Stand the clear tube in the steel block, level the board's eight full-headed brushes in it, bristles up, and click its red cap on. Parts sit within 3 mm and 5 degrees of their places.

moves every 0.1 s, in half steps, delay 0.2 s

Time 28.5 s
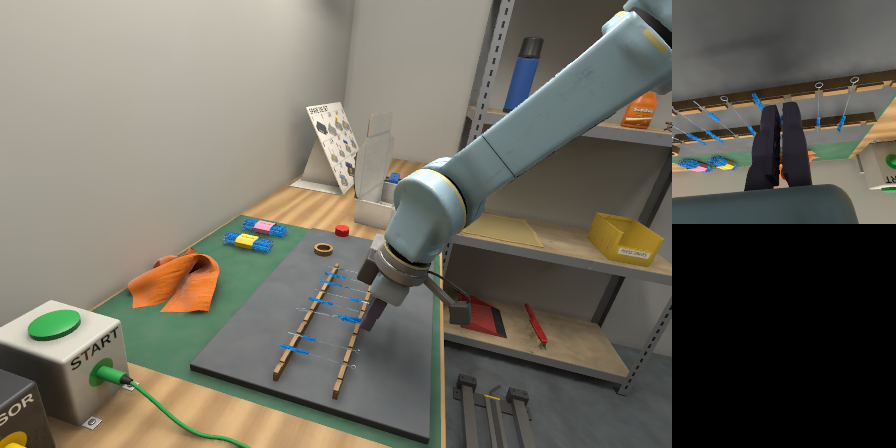C523 R520578355479597509480505402004e584475317

R511440546504486464500
R512444553504486466500
R512446561504486466500
R514446563504488466500
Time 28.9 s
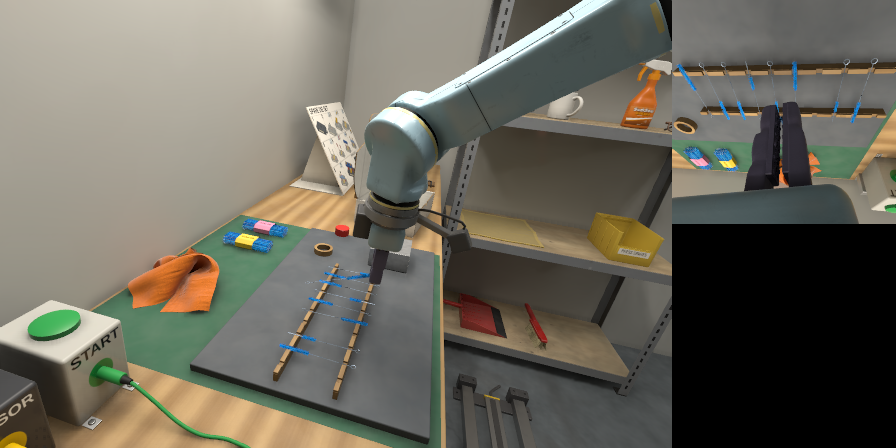C523 R522564364503599512492512401004e581476318

R513450567504488464500
R513454567504486466500
R515454571504486466500
R516456574506486466500
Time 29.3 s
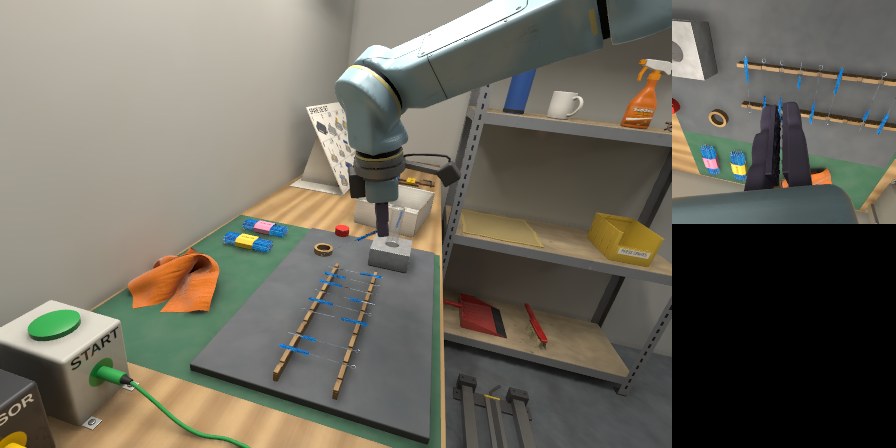C523 R525553379527595516506515401004e573481323

R516460576506486464500
R514462575504486464500
R512466573504486466500
R515470571506486466500
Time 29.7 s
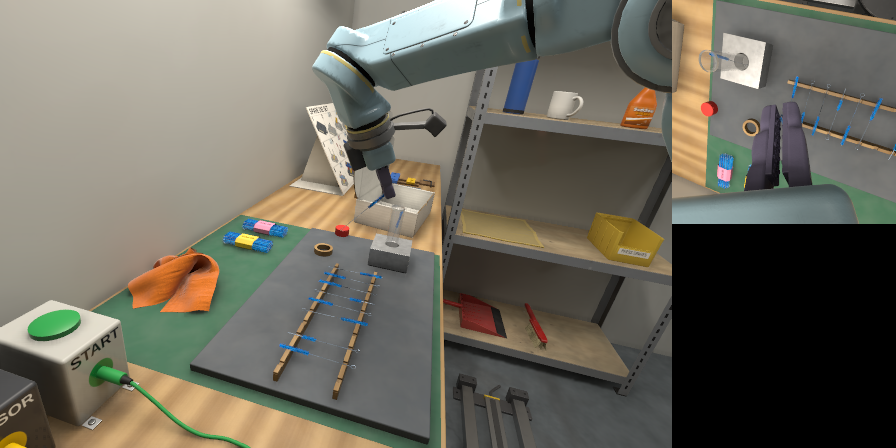C523 R528543395548584524520515403004e563488330

R515472567506486466500
R512474563504486466500
R513478559504488466500
R511482555506488466500
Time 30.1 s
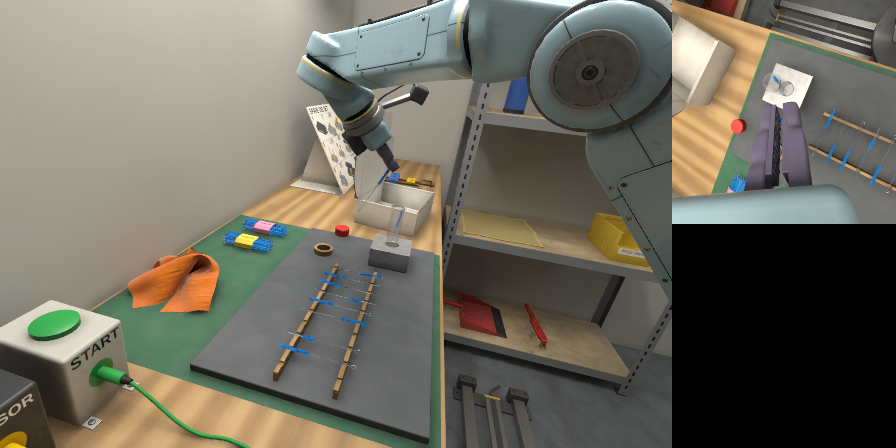C523 R531536410565569532534512407004e554496336

R508484548506486466500
R507486542504486466500
R507492534503488468500
R506494525504488474500
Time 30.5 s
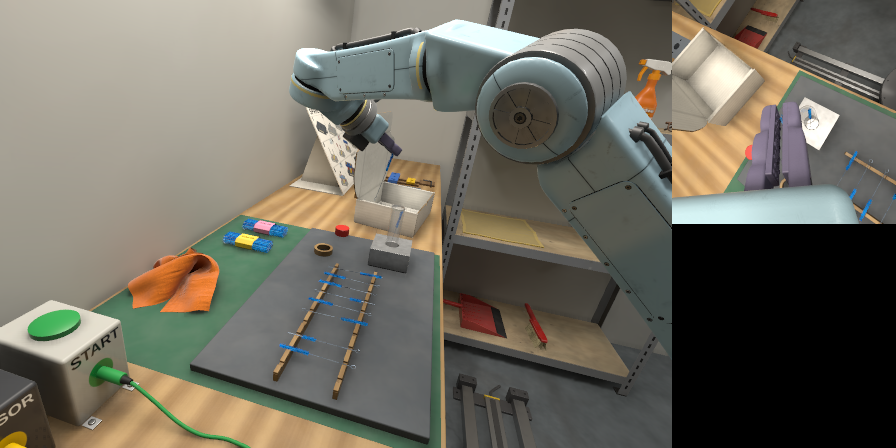C523 R533532422577549541545505411004e548504340

R502496512502494486500
hold
R500502500500500498500
hold
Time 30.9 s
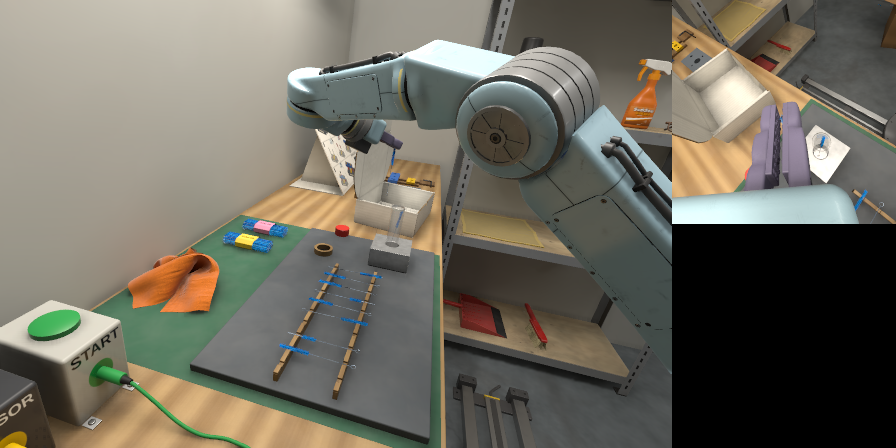C523 R534531426581536547550499414004e546506340

hold
R520502479
R537504461
R532504465
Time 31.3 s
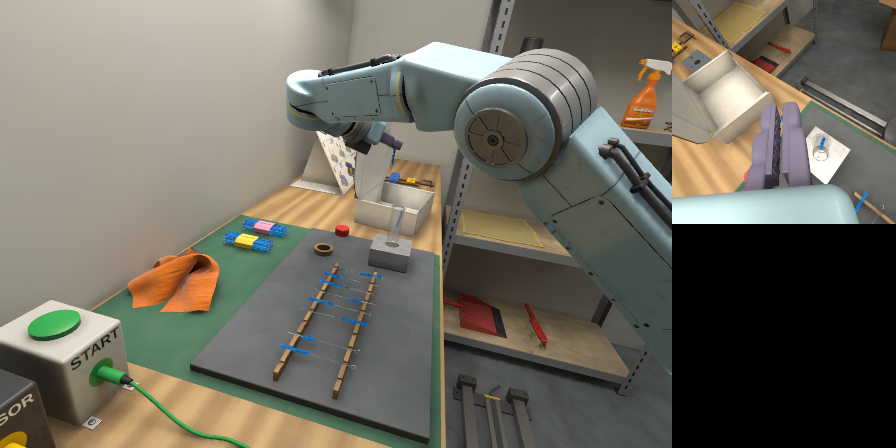C523 R535531426581535547550498414004e547504338

R515512482
R505518493
R502522498
R500532502
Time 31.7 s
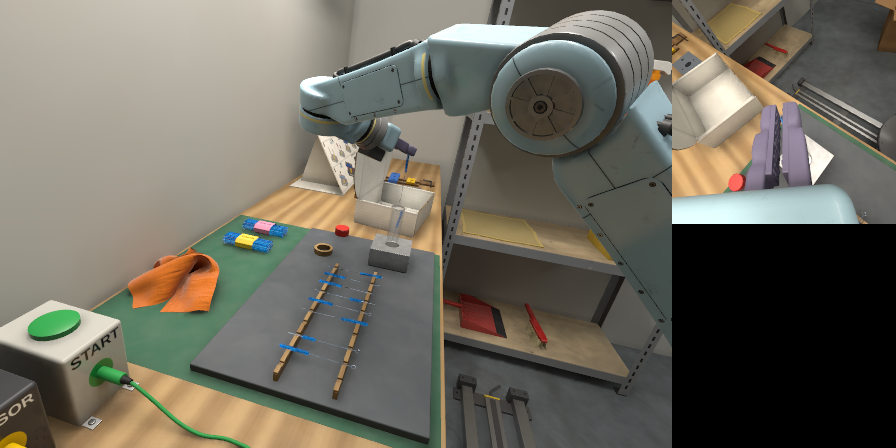C523 R540533420581535547551499414004e551498334

R500542500
R500562500
R500576500500500502508
R500576502498500500500
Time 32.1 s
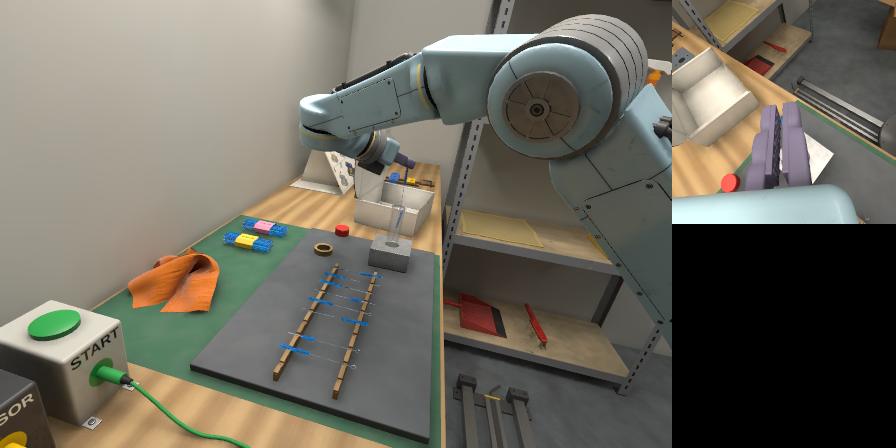C523 R541541420581535547551499414004e549501335

R500564500
R500538500
R500516500500500502510
R500504500500500502508
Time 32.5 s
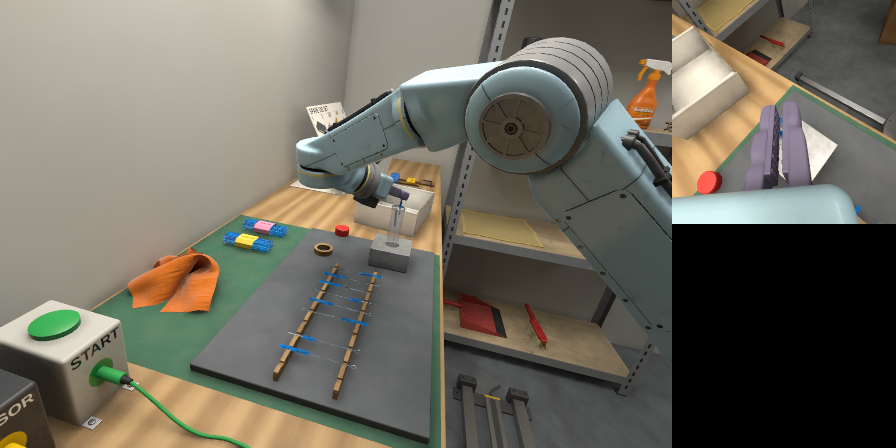C523 R541556420581535546550498414005e546505337

hold
R500500500
hold
hold
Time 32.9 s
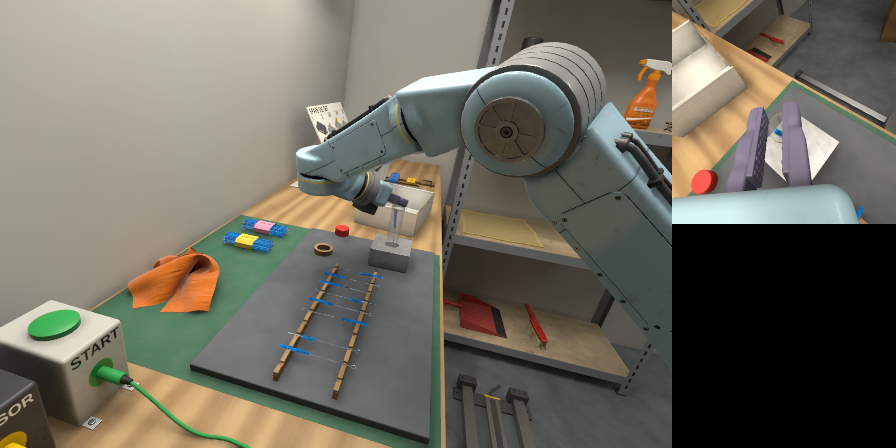C523 R541558420581536546550498414014e546505337

hold
R497494491498504510500
R495488481496508522500
R492488474497510528500
R489492470497512532500
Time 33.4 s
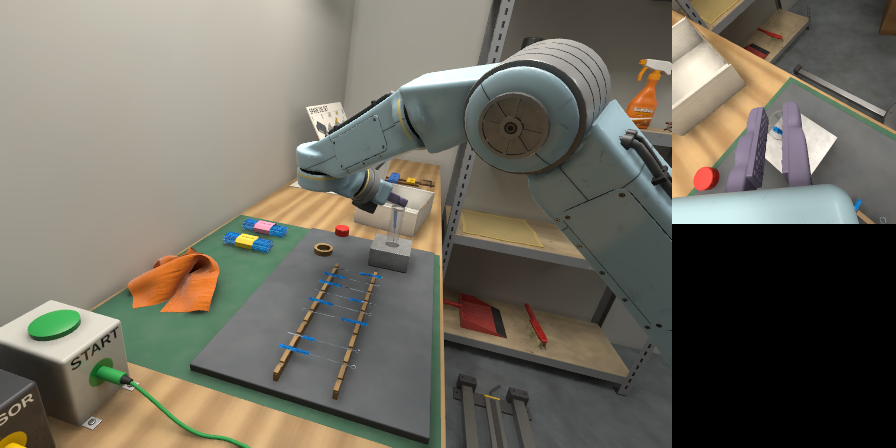C523 R540557418580541544549500413014e547504337

R488496464496514534500
R488498460496514534500
R485502455495514532500
R485504453495514532500e538468492
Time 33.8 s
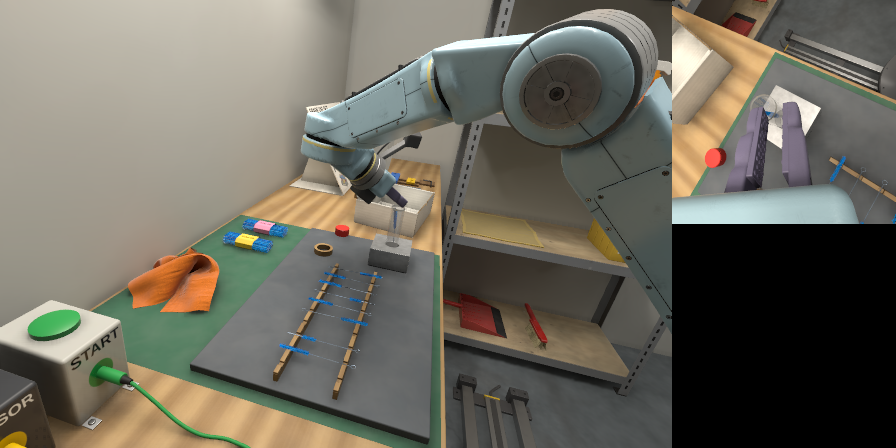C523 R537555410569563535538509408014e555495335

R484508449496514534500e542468491
R484510447496514534500
R483514442494512534500
R483514444494512534500
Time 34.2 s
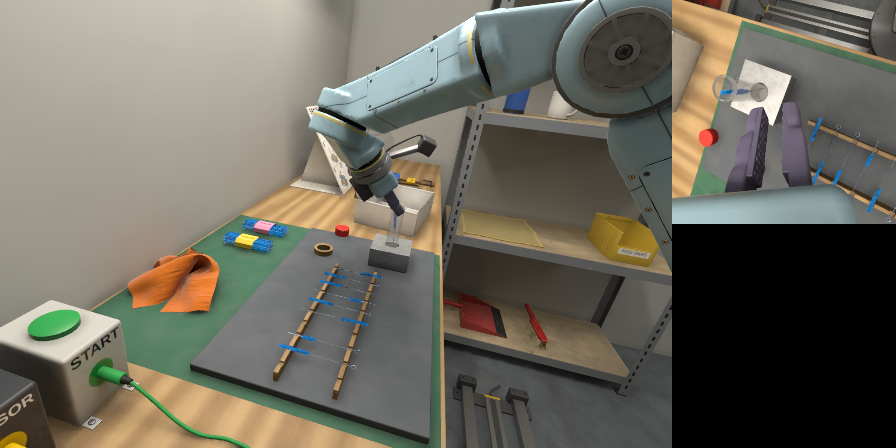C523 R534557398555579526525514404014e563489333

R481516444497514532500
R479520442496514534500
R481522442494512534500
R483522444494512534500
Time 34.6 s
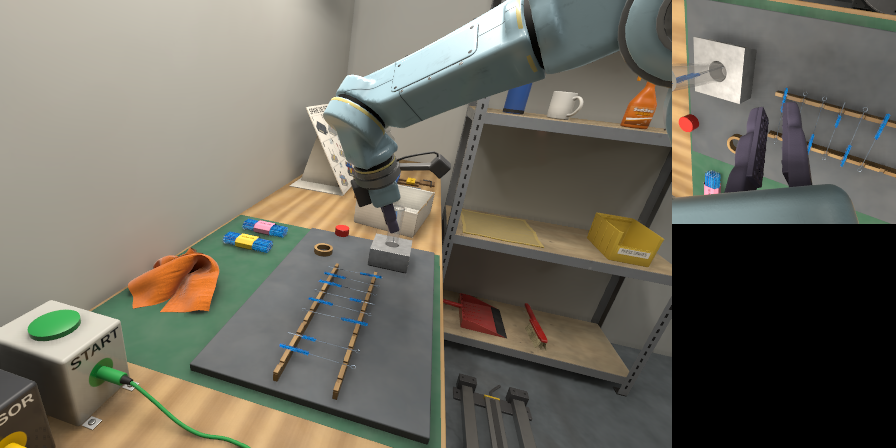C523 R530560387538590520513516402014e569484329

R483524446496514534500
R484526449497514532500
R484528451495512532500
R483528455494512534500
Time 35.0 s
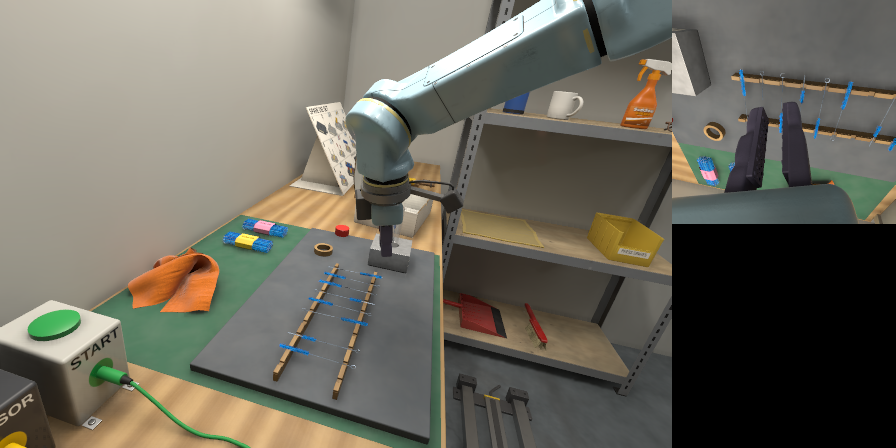C523 R526566373513598513497514401014e579478324

R486530459496514534500
R486532461496514534500
R487534465496512534500
R490536472497512532500
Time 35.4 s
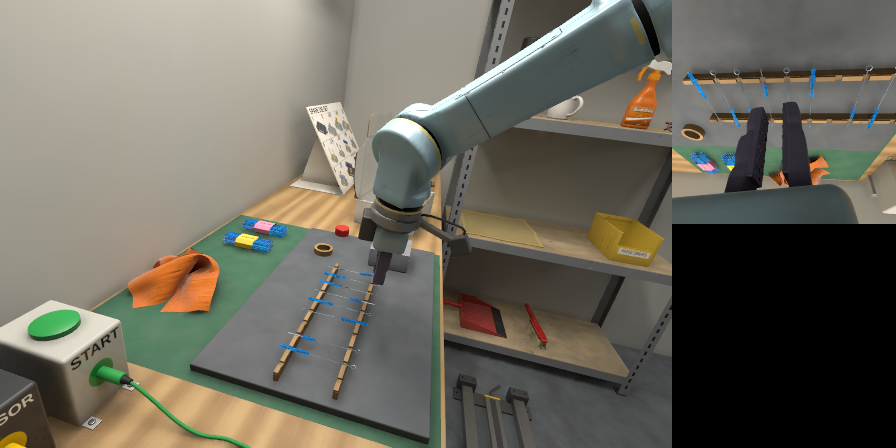C523 R523573364489599510484508402014e585476321

R491536480497510528500
R494534487496508522500
R497522493498506514500
hold
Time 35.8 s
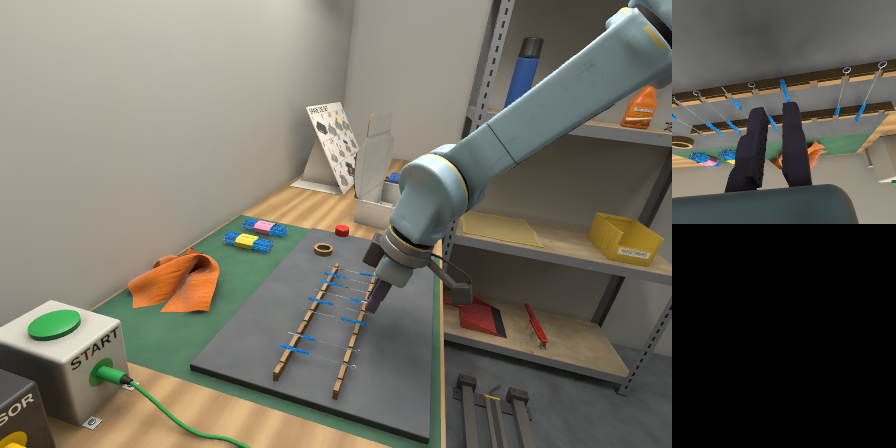C523 R521581359469595509475501403014e587475322

hold
hold
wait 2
R500516500
R500530500500500498500
